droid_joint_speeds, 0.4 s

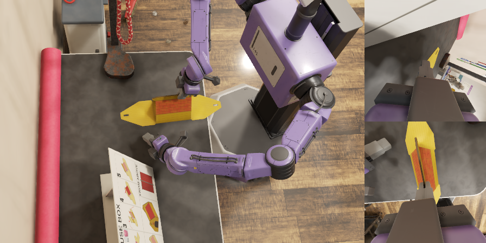R joints 135 12 59 99 -35 -81 109, 470 -7 128, 19 -5 -98, -27 -96 0, 3. L joints 100 35 60 76 -5 -43 23, 636 66 34, 21 -79 -57, 15 -55 82, 0. Torso joints 588. Base. Camera 947 646 1654, -26 -33 -91, -90 42 10

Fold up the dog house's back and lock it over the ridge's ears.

[-0.02, -0.01, -0.01, 0.00, -0.02, 0.03, 0.00, 1.00, 0.00, 0.00, 0.00, 0.00, 0.00, 0.00, 0.00, 1.00, 0.000, 0.000, 0.000, 0.000]
